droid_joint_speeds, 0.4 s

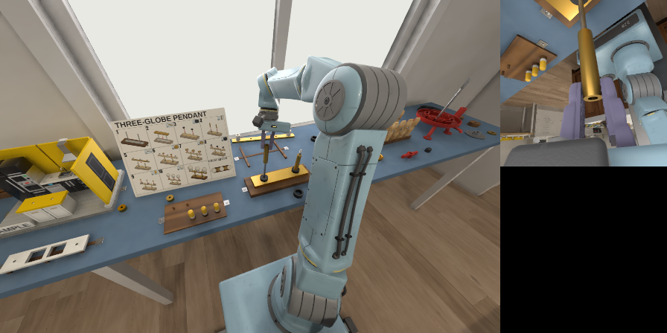R joints 33 20 31 93 -35 113 -9, 459 -42 1074, -36 22 -91, -50 -86 0, 16. Torso joints 437. Base. Camera 18 158 1429, 69 -23 -69, -32 -95 0

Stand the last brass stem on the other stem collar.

[-0.01, 0.02, -0.01, 0.06, 0.05, -0.10, 0.05, 1.00, 0.000, 0.000, 0.000, 0.000]
